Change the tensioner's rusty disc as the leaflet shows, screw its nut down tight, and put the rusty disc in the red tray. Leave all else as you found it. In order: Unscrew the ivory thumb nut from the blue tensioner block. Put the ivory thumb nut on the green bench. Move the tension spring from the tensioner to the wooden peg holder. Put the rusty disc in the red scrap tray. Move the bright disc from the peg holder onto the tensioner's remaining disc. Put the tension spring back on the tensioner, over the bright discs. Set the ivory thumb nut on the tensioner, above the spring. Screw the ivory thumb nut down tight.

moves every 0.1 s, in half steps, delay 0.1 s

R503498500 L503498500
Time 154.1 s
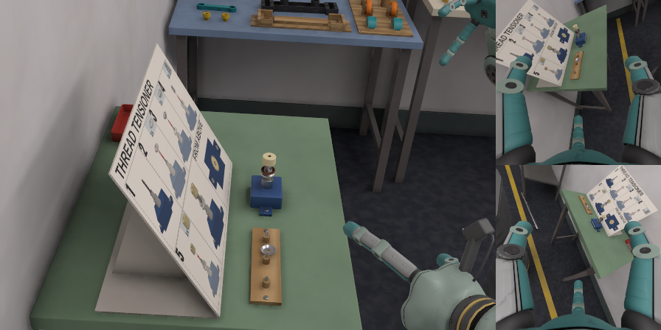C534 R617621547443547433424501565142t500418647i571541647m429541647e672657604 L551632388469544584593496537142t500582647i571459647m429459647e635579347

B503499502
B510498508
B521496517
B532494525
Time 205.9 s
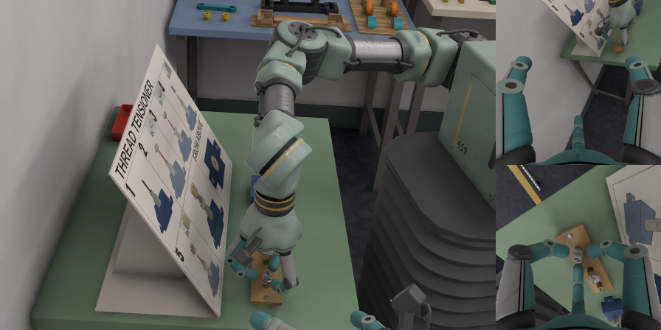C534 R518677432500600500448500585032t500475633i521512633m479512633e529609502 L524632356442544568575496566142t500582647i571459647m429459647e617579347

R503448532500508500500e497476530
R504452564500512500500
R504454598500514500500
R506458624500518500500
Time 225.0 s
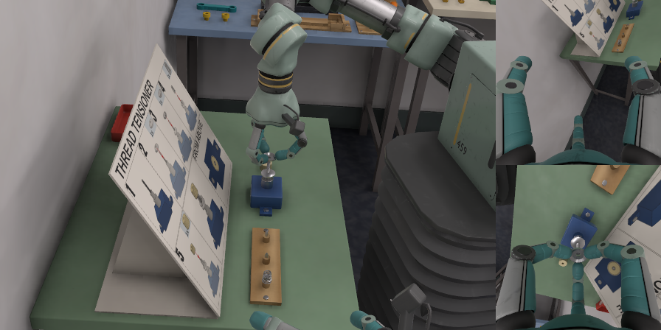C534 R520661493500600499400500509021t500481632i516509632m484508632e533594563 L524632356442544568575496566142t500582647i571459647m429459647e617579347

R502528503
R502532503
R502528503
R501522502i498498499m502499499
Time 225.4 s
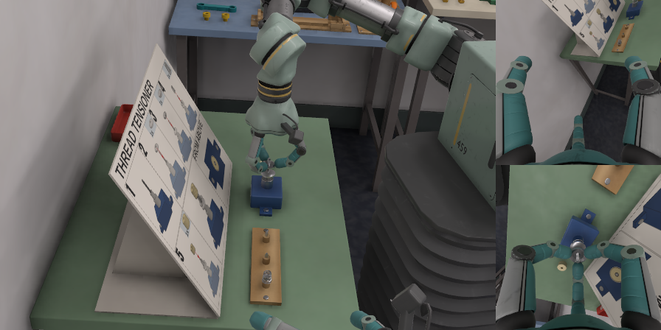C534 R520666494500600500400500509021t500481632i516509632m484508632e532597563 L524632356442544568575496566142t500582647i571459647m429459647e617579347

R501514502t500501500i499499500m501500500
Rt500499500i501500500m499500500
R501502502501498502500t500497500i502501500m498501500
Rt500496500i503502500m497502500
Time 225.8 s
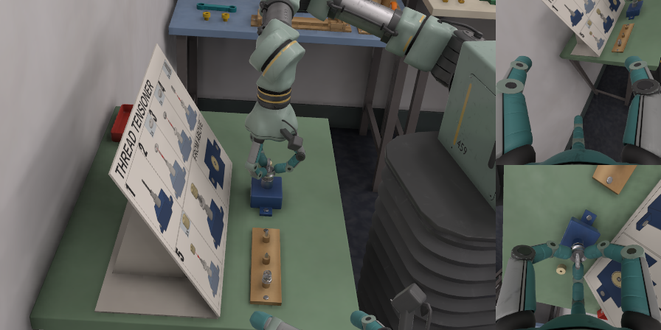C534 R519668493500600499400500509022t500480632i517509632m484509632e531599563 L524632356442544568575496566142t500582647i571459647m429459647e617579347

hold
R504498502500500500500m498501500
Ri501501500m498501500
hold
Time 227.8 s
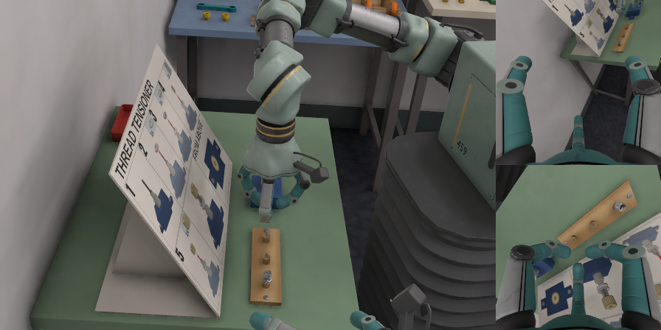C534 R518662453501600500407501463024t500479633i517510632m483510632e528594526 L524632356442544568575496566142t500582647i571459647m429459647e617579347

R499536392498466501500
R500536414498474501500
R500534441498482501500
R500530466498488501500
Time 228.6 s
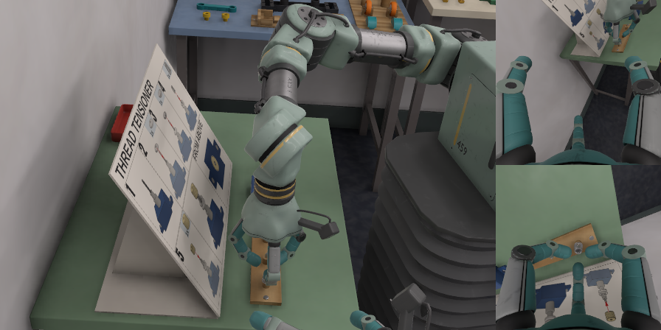C534 R518672432501600500418500443024t500480632i517510633m483510632e530602501 L524632357442544568575496566142t500582647i571459647m429459647e617579347

hold
R502506503
R502516503
R502522503500502500500
R502522503
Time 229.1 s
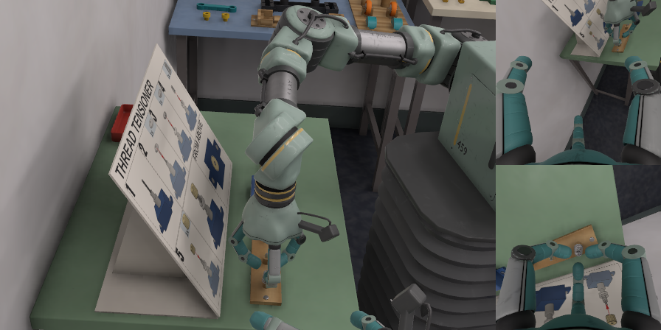C534 R518674432501600500418500443024t500480632i517510633m483510632e530603501 L524632356442544568575496566142t500582647i571459647m429459647e617579347

R502518503
R502514503t500504500i496498500m504498500
R502508503t500505500
R502504503i496497500m504498500
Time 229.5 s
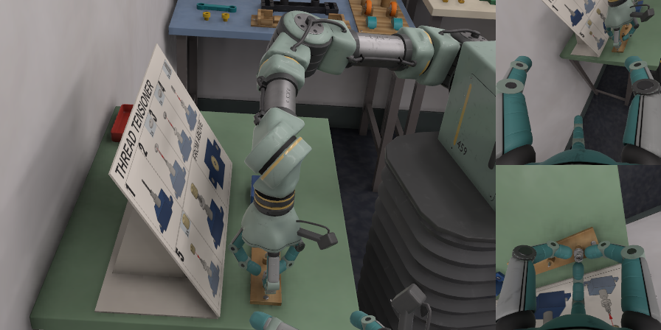C534 R518678432500600500418500443020t500482632i516509633m485509633e530605501 L524632356442544568575496566142t500582647i571459647m429459647e617579347

Rt500504500i496497500m504498500
Rt500504500i496497500m504498500
Rt500504500i496498500m504498500
Rt500500499i498499498m502499498
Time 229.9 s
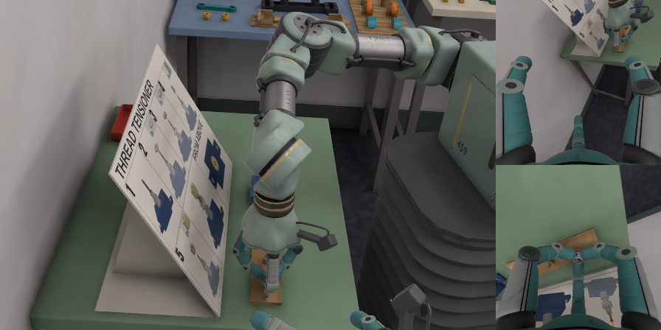C534 R518678432500600500418500443011t500487633i512506633m488507633e530606501 L524632356442544568575496566142t500582647i571459647m429459647e617579347

Rt500502498i495497496m504497496
R501498502t500504496i493496494m507496494
R501492502m506496496
R501482502500504500500e503498493
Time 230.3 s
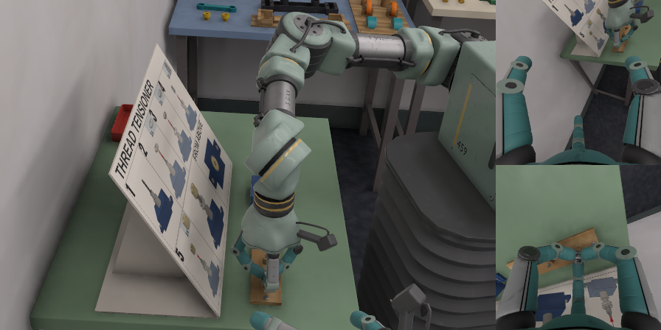C534 R518678432501600500418500443010t500487632i511506632m489506632e530606501 L524632356442544568575496566142t500582647i571459647m429459647e617579347

R501468502501508502500e503494498
R502456503501514502500e504486499
R503450518498518501500e501474514
R502450540500524500500e497468537
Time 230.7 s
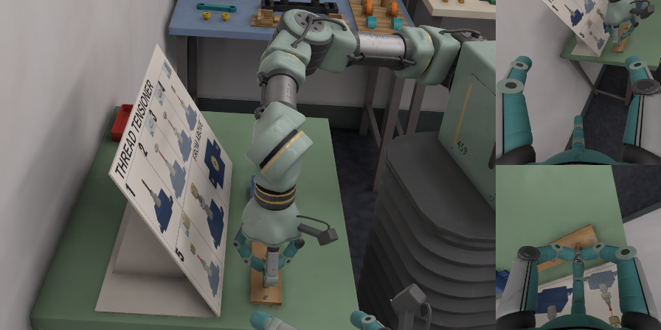C534 R518673432500600500415500447010t500487632i511506632m489506632e530605501 L524632356442544568575496566142t500582647i571459647m429459647e617579347

R503452569500530500500
R505454595500540500500
R506456614500546500500
R506460621500550500500
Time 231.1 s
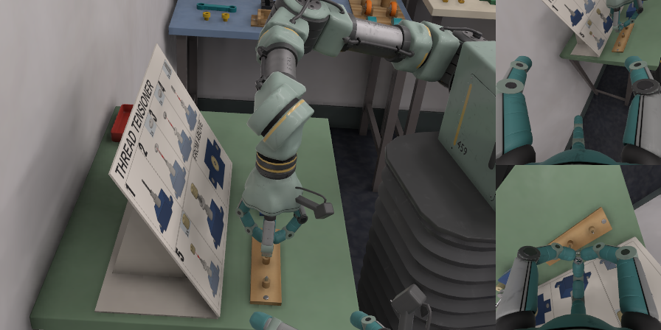C534 R518666443500600500407500463010t500487632i511506632m489506632e529599510 L524632356442544568575496566142t500582647i571459647m429459647e617579347

R506462621500550500500
R507466619500552500500
R507466619500552500500
R506468621500552497500
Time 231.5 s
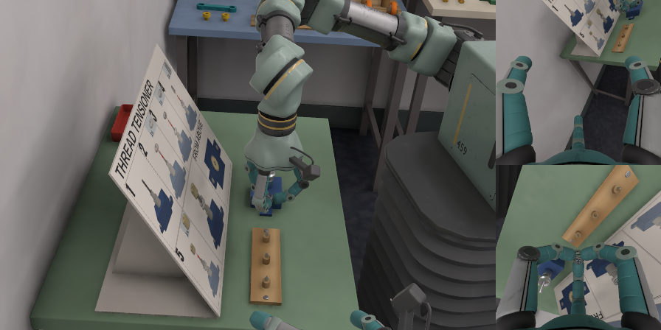C534 R519660462499600499400499491010t500487632i511506632m489506632e527594530 L524632356442544568575496566142t500582647i571459647m429459647e617579347

R507470623500550497500
R506474621502546499500
R506482611500540500500
R505492595500534500500
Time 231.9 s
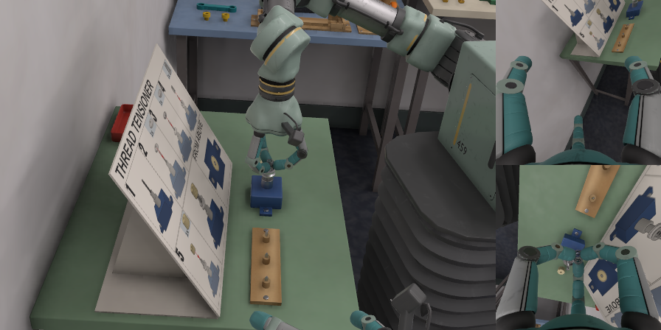C534 R519656482500600499402500519010t500487632i511506632m489506632e530592550 L524632357442544568575496566142t500582647i571459647m429459647e617579347

R504504571500526500500
R503516542502518499500
R502516520502510499500
R503512508
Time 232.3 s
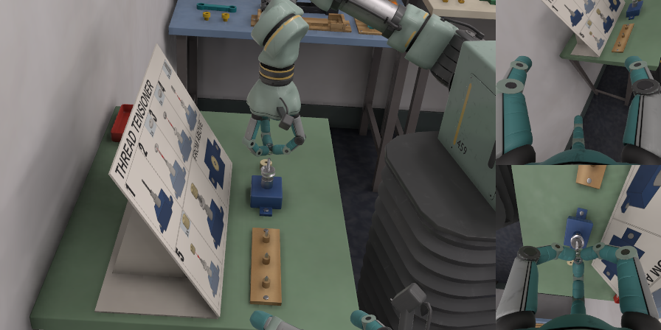C534 R519657493500600500406500533010t500487632i511506632m489506632e533592562 L524632357442544568575496566142t500582647i571459647m429459647e617579347

hold
hold
hold
R502502503
R502506503
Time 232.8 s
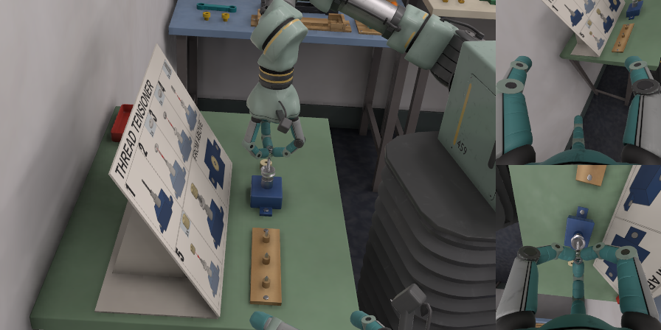C534 R520658493500600500406500535010t500487632i511506632m489506632e533593563 L524632356442544568575496566142t500582647i571459647m429459647e617579347

R502510503
R501510502
R501514502
R501520502
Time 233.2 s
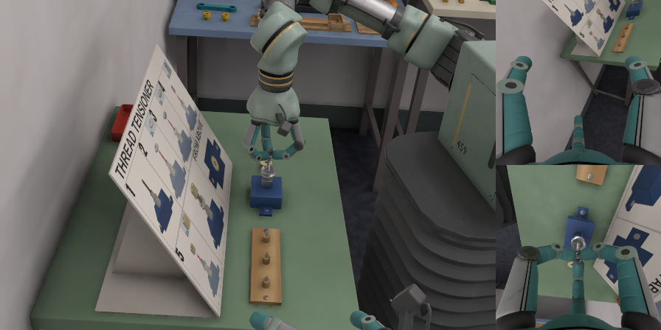C534 R520660493500600500406500534010t500487632i511506632m489506632e533594563 L524632356442544568575496566142t500582647i571459647m429459647e617579347

R502528503
R502530503
R502526503
R501520502t500503498i495498497m504497497
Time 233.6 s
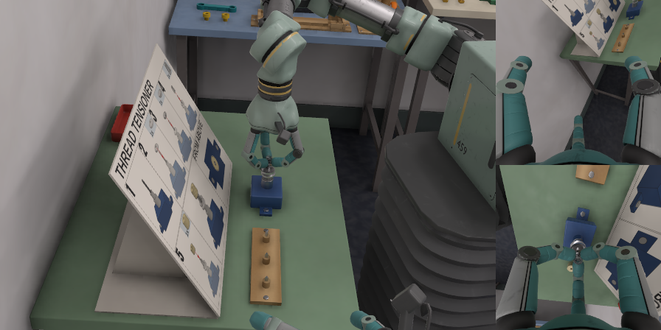C534 R520664494500600500406500534010t500487632i511506632m489506632e532597563 L524632356442544568575496566142t500582647i571459647m429459647e617579347

R501514502t500501499i498499499m502499499
Rt500499500i501500500m499500500
Rt500498500i502501500m498501500
Rt500497500i503502500m497502500
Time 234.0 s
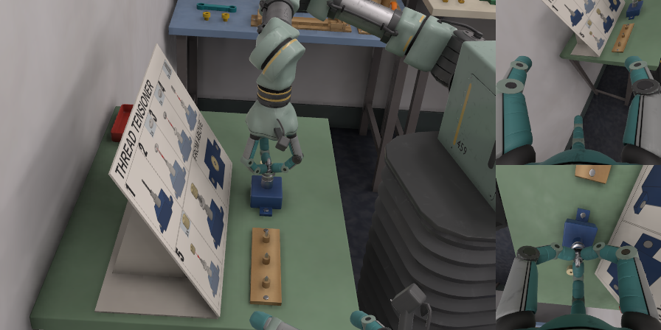C534 R520667493500600500406500535011t500486632i512506633m488507632e531599563 L524632356442544568575496566142t500582647i571459647m429459647e617579347

Rt500496500i504502500m496502500
Ri504502500m497502500
Rt500498500i503502500m497502500
hold
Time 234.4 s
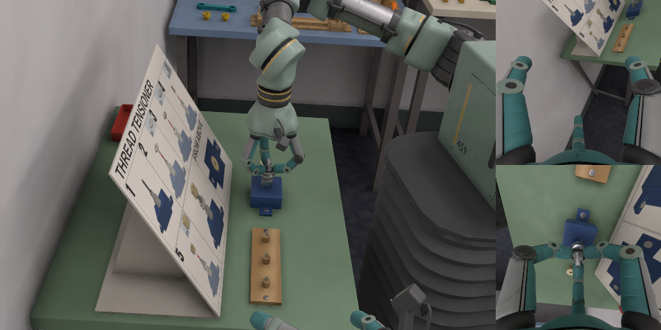C534 R520667493500600500406500534020t500482632i516508632m485509632e531599563 L524632356442544568575496566142t500582647i571459647m429459647e617579347

R502490503
R502474503
R502456503
R501442502498498501500
R502446513498496501500t500493500i505504500m495503500
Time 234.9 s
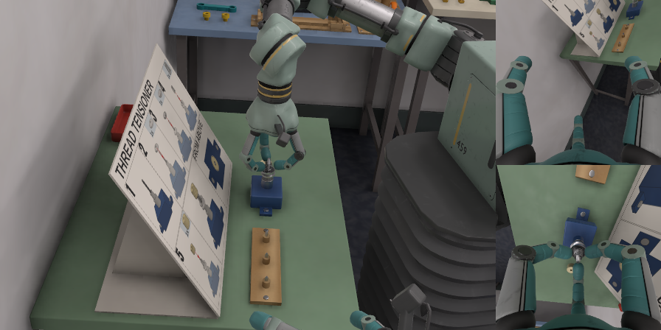C534 R520664494500600500406500534022t500481632i517509632m483510632e532597563 L524632356442544568575496566142t500582647i571459647m429459647e617579347

R504462529500494500500
R505492558500492500500
R506520587500488500500
R506546607500486500500m499501500
